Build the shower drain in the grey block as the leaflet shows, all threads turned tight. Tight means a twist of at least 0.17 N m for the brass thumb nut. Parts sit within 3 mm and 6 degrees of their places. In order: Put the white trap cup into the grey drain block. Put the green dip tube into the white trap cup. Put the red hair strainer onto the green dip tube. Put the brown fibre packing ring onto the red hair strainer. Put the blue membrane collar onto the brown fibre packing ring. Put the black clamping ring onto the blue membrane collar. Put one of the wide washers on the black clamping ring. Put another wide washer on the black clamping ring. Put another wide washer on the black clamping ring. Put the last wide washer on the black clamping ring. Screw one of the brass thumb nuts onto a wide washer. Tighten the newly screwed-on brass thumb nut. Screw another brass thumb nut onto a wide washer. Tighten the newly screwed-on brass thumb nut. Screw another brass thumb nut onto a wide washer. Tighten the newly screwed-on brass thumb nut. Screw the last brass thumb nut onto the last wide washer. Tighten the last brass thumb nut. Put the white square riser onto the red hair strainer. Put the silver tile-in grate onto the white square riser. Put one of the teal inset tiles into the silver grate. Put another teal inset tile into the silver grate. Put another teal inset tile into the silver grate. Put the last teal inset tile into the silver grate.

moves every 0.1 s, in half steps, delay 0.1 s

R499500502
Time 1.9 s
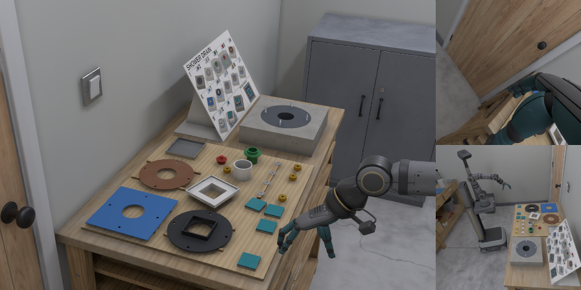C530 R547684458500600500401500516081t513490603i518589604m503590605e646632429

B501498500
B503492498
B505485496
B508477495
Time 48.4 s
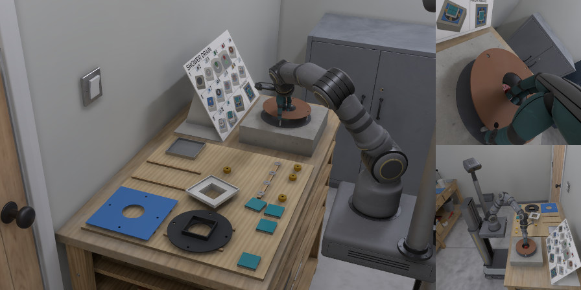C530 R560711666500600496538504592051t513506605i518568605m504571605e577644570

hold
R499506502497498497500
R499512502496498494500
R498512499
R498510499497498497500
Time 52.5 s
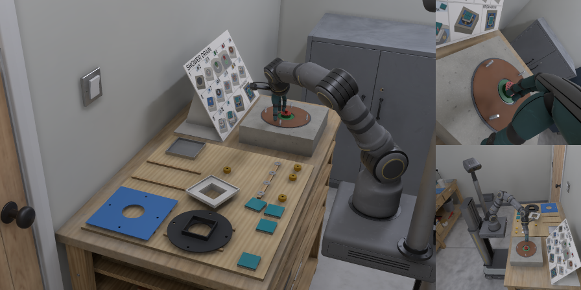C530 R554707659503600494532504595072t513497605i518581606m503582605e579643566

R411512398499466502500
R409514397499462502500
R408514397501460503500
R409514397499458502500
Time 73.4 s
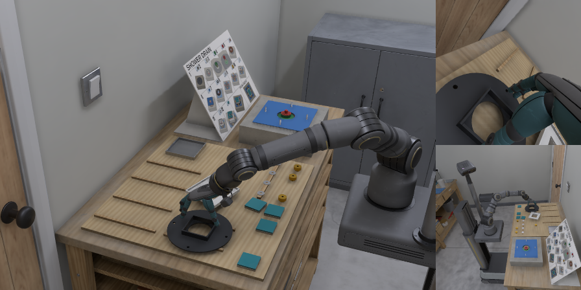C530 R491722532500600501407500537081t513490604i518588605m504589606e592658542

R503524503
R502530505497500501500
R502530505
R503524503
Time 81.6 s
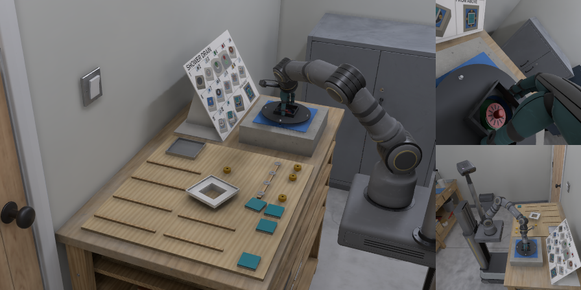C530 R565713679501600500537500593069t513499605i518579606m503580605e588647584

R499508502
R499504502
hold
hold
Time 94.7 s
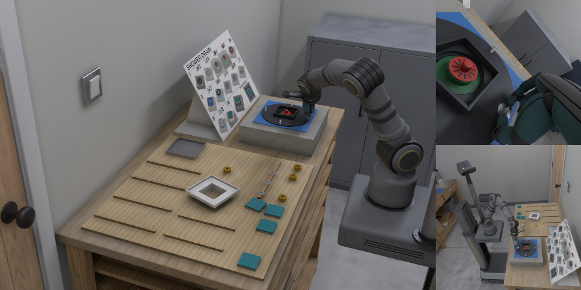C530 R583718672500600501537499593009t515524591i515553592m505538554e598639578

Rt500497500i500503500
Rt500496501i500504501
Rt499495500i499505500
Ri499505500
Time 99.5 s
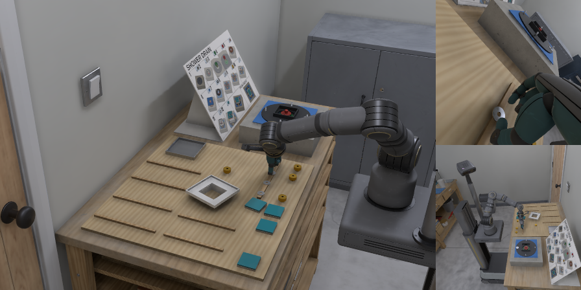C530 R547730605501600502536498593016t514520591i514559591m505537563e600651541

R500518500
R500514500500498500500
hold
hold
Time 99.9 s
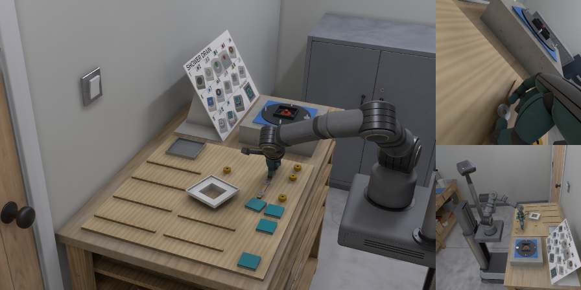C530 R547733605501600502536498593016t514520591i514559591m505537563e599652541

hold
Rt501505500i501495500
hold
hold
Ri500495500
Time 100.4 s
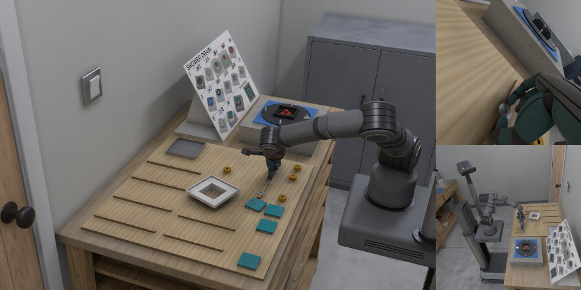C530 R547733605501600502535498593011t514522591i515556592m505537563e599652541

Ri500495500
R499502502t500498500i500499500
R499502502t500501499i500498499m500500499
Rt500502498i501497498m500500497
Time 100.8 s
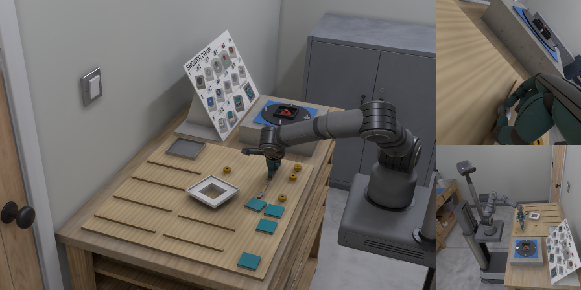C530 R547733605501600502536498593009t514523591i515553592m505537563e599652541

Rt500503498i501496498
Rt500504499m500500497
Rm500500497
Rt500503499
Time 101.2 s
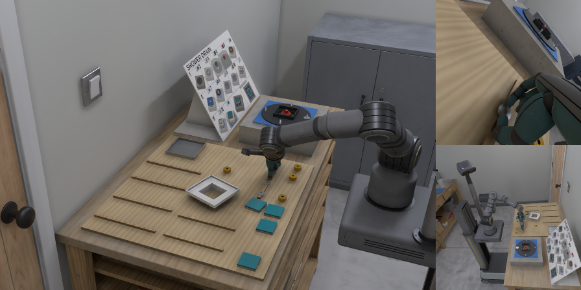C530 R547734605501600502535498593009t514524590i515553591m505537559e599652541

Rm500500497
hold
R499500502
R499496502m500501498
R499492502
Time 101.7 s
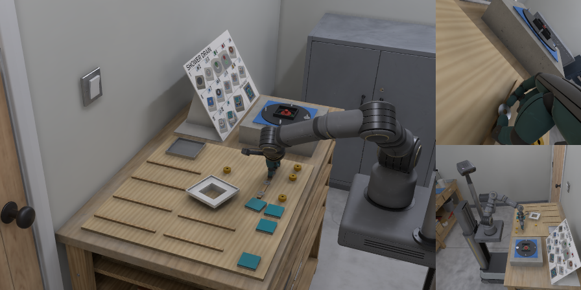C530 R547733605501600502535498593009t514524590i515553591m505537556e599652541

R501486503
R500474504
R501458509
R500448530
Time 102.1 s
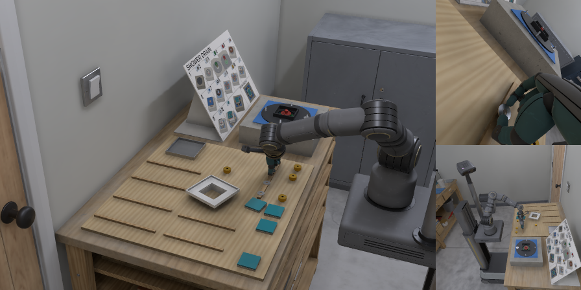C530 R547730605501600502535498594010t514524591i515553591m505538554e600651541

R502444562
R502450597500502500500
R503462619
R503472634
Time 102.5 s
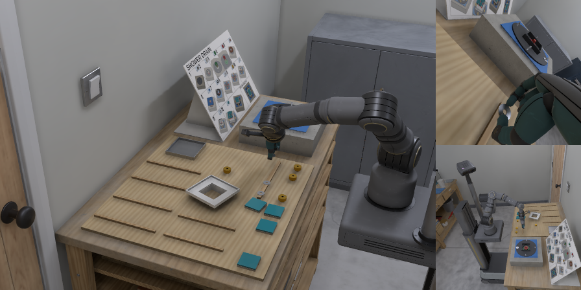C530 R547721616501600502536498593010t514524591i515553591m505538554e600648546

R504478639
R504478639499502502500
R504480639
R504480639
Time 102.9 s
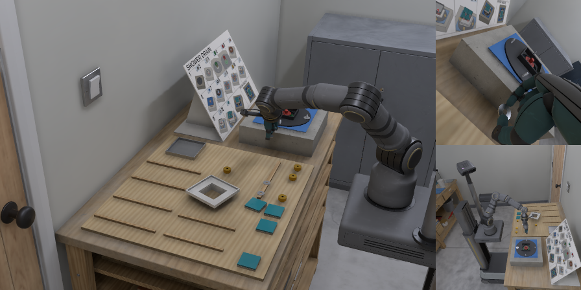C530 R547717640501600501537499593010t514524591i515553591m505538554e592647557

R504480639
R504480639
R504480639499500502500
R503484634
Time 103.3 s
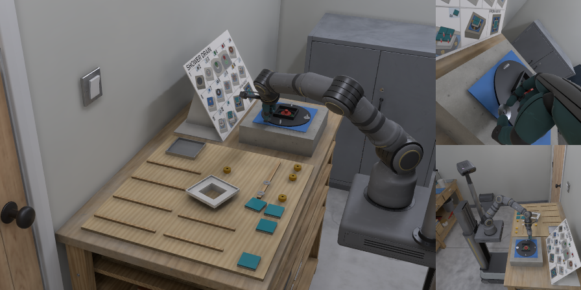C530 R548714664501600501537499593010t514524591i515553591m505538554e585650573

R502490623
R502500597
R501510564
R500514535
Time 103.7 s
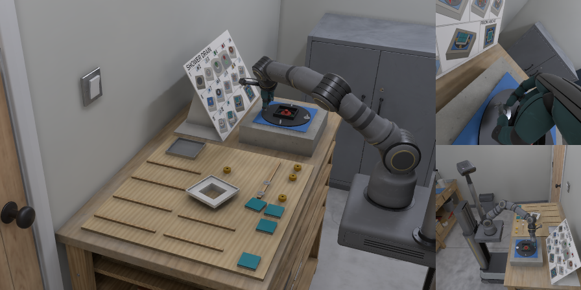C530 R548713684500600500537500593010t514524591i515553591m505538554e581656590

hold
hold
hold
R500500500500502500500
hold
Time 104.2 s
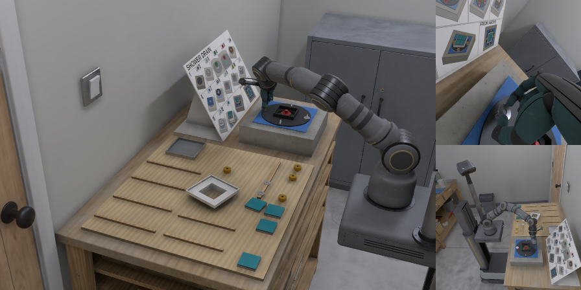C530 R548714686500600500537500593010t514524591i515553591m505538554e580658594

hold
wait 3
R501498498
hold
hold
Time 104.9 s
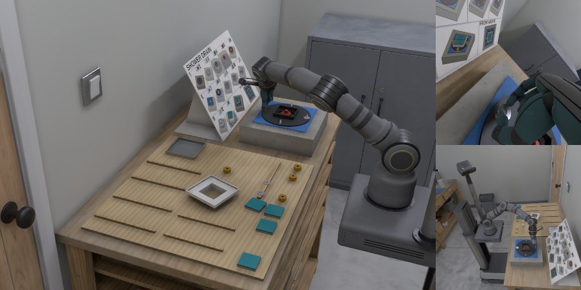C530 R548714686500600500538500593010t514524591i515553591m505538554e580658594

R500500500
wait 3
R500502500
R500504500
R500508500
R500510500
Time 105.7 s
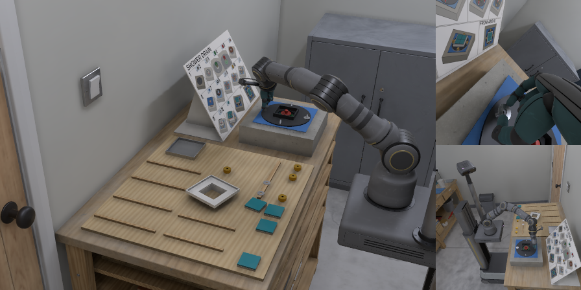C530 R548714686500600500538500593010t514524591i515553591m505538554e580658593

R500510500
R500512500
R500512500
R500512500
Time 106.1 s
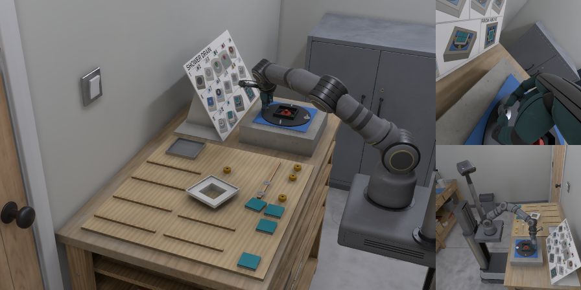C530 R548716686500600500538500593010t514524591i515553591m505538554e580659593

R500510500
hold
R499504502
hold
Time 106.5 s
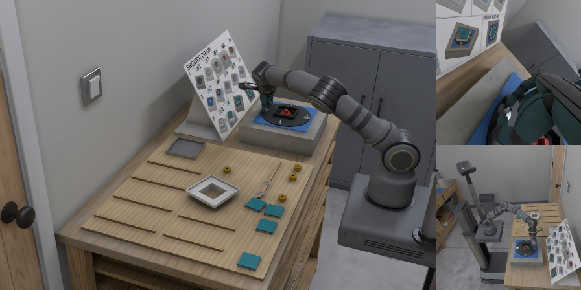C530 R548718686500600500538500593010t514524591i515553591m505538554e579659593

hold
hold
Ri500497499
Rt500501500i500499500
Rt500499500i500501500
